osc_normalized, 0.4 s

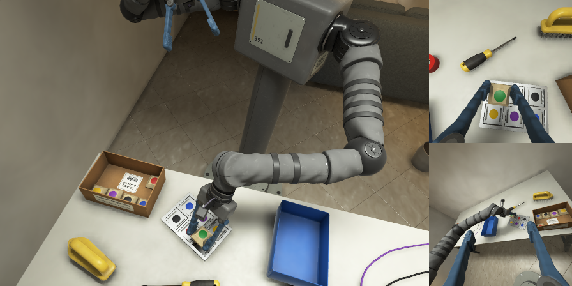R 422 -84 449, 52 69 -50, 56 -72 -41, 124. L 691 207 66, 46 2 -89, -5 -100 -5, 48. Camera 915 378 853, -51 -36 -78, -64 76 7

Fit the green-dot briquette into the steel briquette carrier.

[0.000, 0.000, 0.000, 0.000, 0.000, 0.000, -1.00, -0.001, 0.022, -0.097, -0.006, 0.001, 0.019, 0.38]
